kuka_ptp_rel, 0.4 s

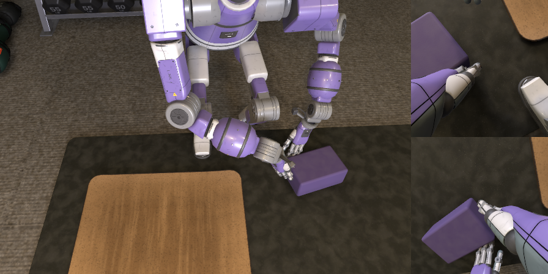R joints 62 0 -71 70 -128 59 -67, 289 228 227, -49 83 -25, 7 -25 -97, 29, tips 56 104 74, 27 142 99, 5 153 102, -18 145 97. L joints 5 35 -13 89 46 -48 7, 95 257 129, -73 -25 -63, -67 8 74, 30, tips 56 -104 74, 27 -143 97, 4 -155 100, -17 -145 97. Torso joints 6. Camera 1025 -157 1233, -65 5 -76, 10 99 -2

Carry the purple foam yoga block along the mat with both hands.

R: GRIP(28.8)
L: PTP_REL {A1 -2.52, A2 0.10, A3 1.48, A4 3.03, A5 0.20, A6 -0.30, A7 2.61}
L: GRIP(30.6)
L: SET_middle({middle_x -0.1, middle_y -1.2, middle_z -0.7})
